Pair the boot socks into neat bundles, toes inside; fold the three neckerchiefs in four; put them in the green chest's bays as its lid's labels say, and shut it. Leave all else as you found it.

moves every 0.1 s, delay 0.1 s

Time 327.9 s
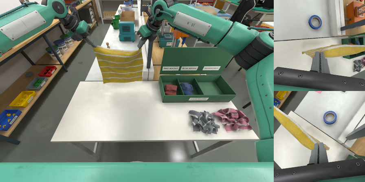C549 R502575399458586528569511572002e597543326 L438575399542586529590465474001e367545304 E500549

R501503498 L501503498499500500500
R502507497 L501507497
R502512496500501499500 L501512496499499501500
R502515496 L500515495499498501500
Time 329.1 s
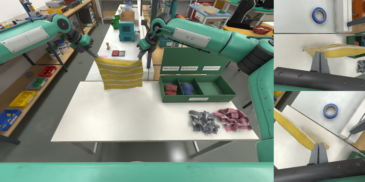C549 R503588390461587529570509571002e603548324 L437588390539588528592466479001e361549298 E500549

R501506477500500499500 L500506478500499501500
R501507477 L501507477
R500507477499500499500 L501508477499499501500
R501508478499501499500 L501508478
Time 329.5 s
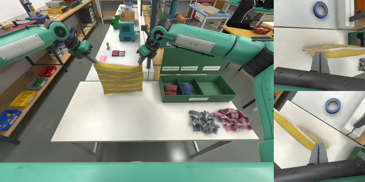C549 R502591382461588529570508571002e606548323 L437591382538588528592467480001e357550294 E500549

R501509479499501499500 L501508479499499501500
R501510479499500498500 L501509479499499502500e495500493
R501510480499500498500 L501510479498499502500e495499493
R501510479498501498500 L501510479
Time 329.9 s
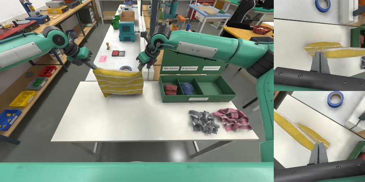C549 R502596372464589528571507570002e609549321 L438596372536589528593468482001e353551289 E500549

R501511479e502501499 L501510480498499501500
R501512479499500498500e502500499 L501511479498499502500
R502511480498500498500 L501512479498499502500
R501512479498501498500 L500512479498499502500
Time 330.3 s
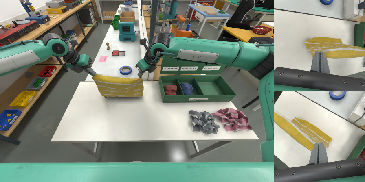C549 R503600365466590526572507569002e610549321 L438600365534591526594470484001e351552286 E500549

R501512480499501498500 L501512480498499501500
R501512480499500498500 L501512480499499501500
R501513479498501499500 L501513480498499502500
R500515478497502499500 L501514479498498502500
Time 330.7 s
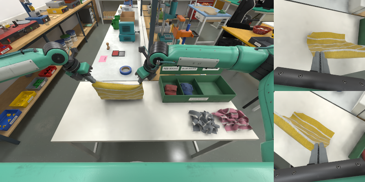C549 R503606356469592524573506568002e610551321 L438607355531592524595471487001e349554282 E500549

R501516478497502499500 L501516478498498501500
R501517477498502500500 L500517477498499501500
R501518477498502500500 L501518477497499501500e496504494
R501517478497502499500 L501517477497499501500e498502495
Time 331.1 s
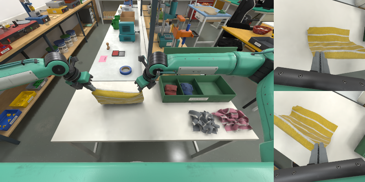C549 R503614346471593522575508566002e611555321 L438614346529593522596473490001e347557279 E500549

R501517478497502499500e496506502 L501517478498499501500
R501516479498502499500 L501516480498499501500
R500513482498502500500 L501513482498498501500
R501513485497502499500 L500512485498498501500
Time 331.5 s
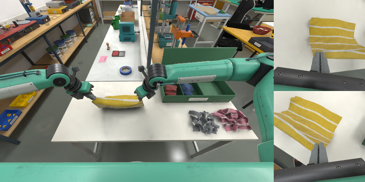C549 R503622337473594519577509563002e610558322 L438622337527594519596473493001e345558276 E500549

R501508489497502499500 L500508489497499501500
R501505493498502499500 L501505493497499501500
R501502496499501500500 L501501496
hold
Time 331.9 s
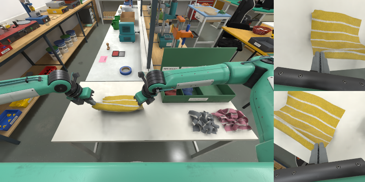C549 R503626334474595517579511561002e609560322 L438626333526595516597474496001e345559276 E500549

L501499499
hold
hold
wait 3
R501500501498504500500 L501500501499500501500
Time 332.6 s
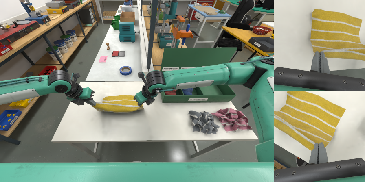C549 R503626333474595516579511560002e609560322 L438626333526595516597474496001e345559276 E500549

R501501503495507501500 L501501503498500501500
R502503507494508501500 L501502507497499500500
R502504510495508501500 L501504510497499500500
R501505512495509501500 L501505512497500500500
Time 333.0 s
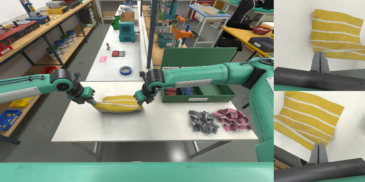C549 R503627336475596512584515552002e609562322 L438627336526596513597474497001e347559279 E500549

R501506514495509501500 L501505513497500500500
R502506514494508501500 L502505514497500500500
R502506514495508501500 L502506514497500501500
R501506514495508501500e497502502 L501506514498500501500
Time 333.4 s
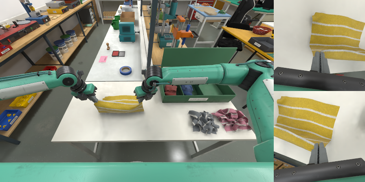C549 R503630342475596507590520539002e608565322 L438630342526596508597474498001e350560285 E500549

R501506514496507501500e496503502 L501506514498501500500
R501506515496506501500 L501506515498501500500
R501506515496506500500 L502506516498501500500
R501507516497507500500 L502506516
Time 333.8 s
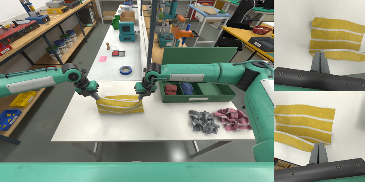C549 R504632349474597504593524528002e606566323 L438632349526597504597474498001e353561290 E500549

R501507516497507500500 L501507516499501500500
R501508514496507501500 L501508514498501500500
R501508513496507501500 L501508513498501500500
R502510512498505500500 L502509513
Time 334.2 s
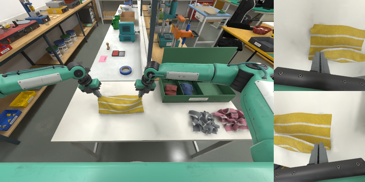C549 R504636356474597501595525516002e604568324 L438636356526597501597474497001e357563294 E500549

R501511512499504500500 L502511512e509503511
R501514512499504500500 L501513511
R501515511500503500500 L501514511
R501514510500503500500 L501514510500501501500
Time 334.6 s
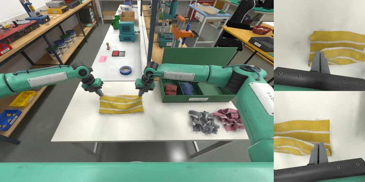C549 R504641361474597500596526510002e602571324 L439641360526597500596474497001e359565297 E500549

R501512508499504500500 L501512508
R501510505499504500500 L501509506501501500500
R501506503500503500500 L501506503
L501502501
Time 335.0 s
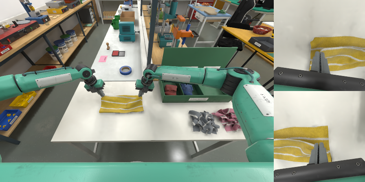C549 R504647365475597500597525505002e600574324 L439647364526597500597474495001e362567300 E500549

R501500500
hold
hold
R501501500499498500500 L500501501
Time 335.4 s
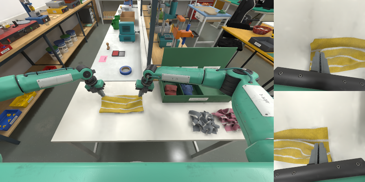C549 R504648365475597500597525504002e600575325 L439648365526597501596474495001e362568300 E500549

R501503500498495500500 L500503503
R500507502498494501500 L500506505
R500509503498493501500 L500509506
R501509503499494500500 L500510506
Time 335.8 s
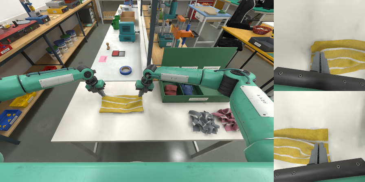C549 R504651366474596495596526512002e598577325 L439651367526597500596474495001e364569301 E500549

R502508503499494500500 L500509506
R502508502500493500500 L500508505
R502507502501493500500 L500508504
R502507502501493500500 L500508502e506502506
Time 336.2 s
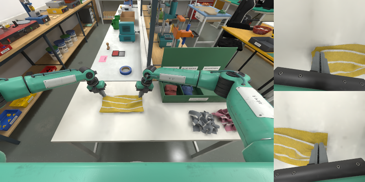C549 R504655368475597492594526521002e596579325 L438655370526597500596474495001e365572303 E500549

R502506502501492500500 L500507502
R501504501501492500500 L501504502
R501502501501493501500 L501503500
R501501500
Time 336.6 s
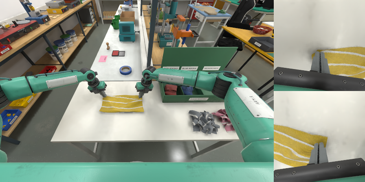C549 R505657369476597491591526532002e594580325 L438657371526597501596474495001e366572304 E500549

hold
hold
R501499499500499500506 L499499499499500500510
R502498500501499499510
R503498501 L498499499
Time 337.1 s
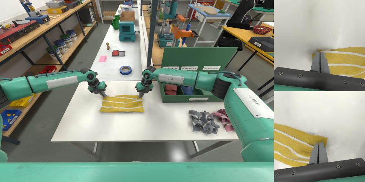C549 R505657369475596490591526533005e594580325 L438658371526597500596474495010e366572304 E500549

R504498501 L497498499
R506499501 L495498499
R508499502 L495498500
R510499504 L493499500
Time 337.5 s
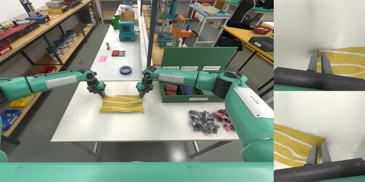C549 R507657370476597491591525534012e596580325 L436657371526597500596474495011e366572303 E500549

R512499505 L491499499
R512499505 L491499499
R511499505500500500503 L492499499500500500503
R509499504 L493499499
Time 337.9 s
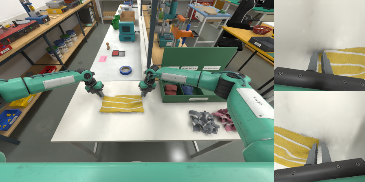C549 R511657373476597491591525534013e598580324 L432658371526597500596474495013e364572301 E500549

R507499502 L495498500
R505497501501501499500e500495501 L497496500500500502500
R503494500501502497505 L498493499500500503505
R501489499501502497500 L498489498500500503500
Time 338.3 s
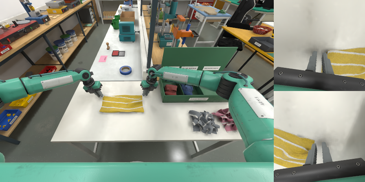C549 R514656374477597492591524533020e598577324 L430657371524597499597476495019e363571301 E500549

R501487499501502497503 L498487498500500503503
R502484500501502497500 L498484499500500504500
R502483499500502497500 L499483500500500504500
R502483499500502497500 L499483499500500503500e503490505
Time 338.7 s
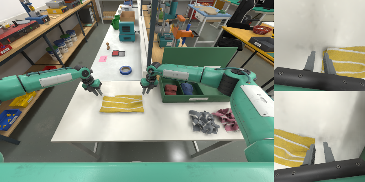C549 R514650374482598494593519530023e598573325 L429651371519598499598481496022e363568301 E500549

R502485499501502496505 L499485499500500503505
R501489499501503496500 L499488499500500503500
R501492500501502497500 L500492499500500503500
L500496499
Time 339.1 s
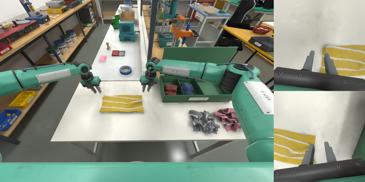C549 R514645374487599495595514527028e597569326 L428645371515599499599485495027e363564302 E500549

R501498499
hold
R501499499500501500500
R501499499
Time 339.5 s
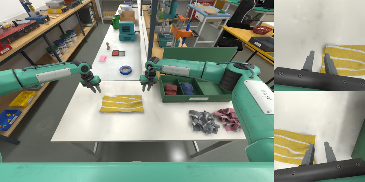C549 R515644374487599495596513526028e597569326 L428645371514599499599486495027e363564302 E500549

R501499499500500500500
R501499499500499500503
R500499498501494499500
R499499496501488499500
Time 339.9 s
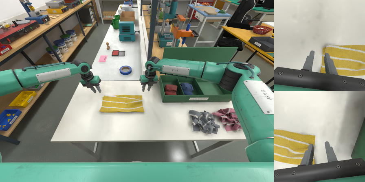C549 R515644374488599495595513530031e597569326 L428645371514599499599486495027e363564302 E500549

R497499494502485498500
R495499492502485498500
R494499490502485498500
R494500490502485498504
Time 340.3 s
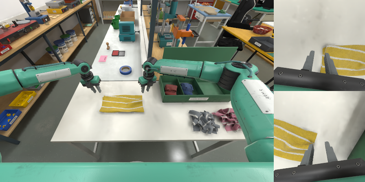C549 R512644371492600496586509551031e595568327 L428645371514599499599486495027e363564302 E500549

R493500489502485498500
R493500488502486498500
R493500488502486498500
R493499489501485499504
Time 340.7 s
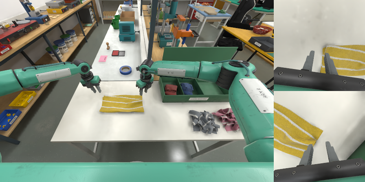C549 R509645367496600497573505568035e593567328 L428645371514599499599486495027e363564302 E500549

R493499491501485499500
R495500492502485498500
R497500493502485498500
R498499495502487498500
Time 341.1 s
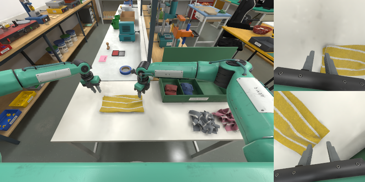C549 R507645364499600499555501583039e591567329 L428645371514599499599486495027e363564302 E500549

R500499498501492499500
hold
R501499499
hold
R500499499500501500495
